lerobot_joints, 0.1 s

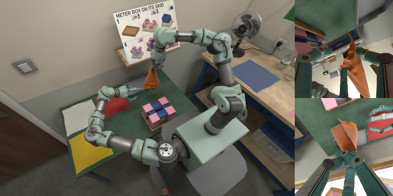R joints 135 10 -112 76 156 -101 50, 531 -26 385, 21 0 -98, 75 64 16, 16, tips 0 11 140, 1 -14 142, 21 7 135. L joints 79 47 -81 83 -60 70 2, 553 120 185, -1 -88 -47, 100 1 -4, 59, tips 0 38 147, 32 -19 147, -33 -19 147. Torso joints 323. Base. Camera -51 368 993, 51 -29 -81, -50 -87 0
{"right_j1.pos": 134.5, "right_j2.pos": 9.6, "right_j3.pos": -112.5, "right_j4.pos": 76.0, "right_j5.pos": 156.2, "right_j6.pos": -101.1, "right_j7.pos": 49.5, "right_grip.pos": 11, "right_thumb_x.pos": 0.0, "right_thumb_y.pos": 11.1, "right_thumb_z.pos": 140.1, "right_index_x.pos": 1.0, "right_index_y.pos": -14.3, "right_index_z.pos": 142.2, "right_middle_x.pos": 20.9, "right_middle_y.pos": 6.5, "right_middle_z.pos": 134.6, "left_j1.pos": 79.3, "left_j2.pos": 47.1, "left_j3.pos": -80.9, "left_j4.pos": 83.3, "left_j5.pos": -60.3, "left_j6.pos": 70.1, "left_j7.pos": 1.6, "left_grip.pos": 42, "left_thumb_x.pos": 0.0, "left_thumb_y.pos": 37.7, "left_thumb_z.pos": 146.6, "left_index_x.pos": 32.4, "left_index_y.pos": -18.9, "left_index_z.pos": 146.5, "left_middle_x.pos": -32.8, "left_middle_y.pos": -18.9, "left_middle_z.pos": 146.7, "t1.pos": 323.2, "forward.pos": 0.0, "left.pos": 0.0, "turn_left.pos": 0.0}

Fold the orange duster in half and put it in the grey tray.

{"right_j1.pos": 134.5, "right_j2.pos": 9.6, "right_j3.pos": -112.5, "right_j4.pos": 76.0, "right_j5.pos": 156.2, "right_j6.pos": -101.1, "right_j7.pos": 49.5, "right_grip.pos": 30, "right_thumb_x.pos": 0.0, "right_thumb_y.pos": 22.8, "right_thumb_z.pos": 129.7, "right_index_x.pos": -30.1, "right_index_y.pos": -17.1, "right_index_z.pos": 117.6, "right_middle_x.pos": 24.9, "right_middle_y.pos": -13.9, "right_middle_z.pos": 122.1, "left_j1.pos": 79.3, "left_j2.pos": 47.1, "left_j3.pos": -80.9, "left_j4.pos": 83.3, "left_j5.pos": -60.3, "left_j6.pos": 70.1, "left_j7.pos": 1.7, "left_grip.pos": 42, "left_thumb_x.pos": 0.0, "left_thumb_y.pos": 38.0, "left_thumb_z.pos": 146.7, "left_index_x.pos": 33.3, "left_index_y.pos": -18.8, "left_index_z.pos": 146.6, "left_middle_x.pos": -33.1, "left_middle_y.pos": -19.2, "left_middle_z.pos": 146.7, "t1.pos": 323.2, "forward.pos": 0.0, "left.pos": 0.1, "turn_left.pos": 0.0}
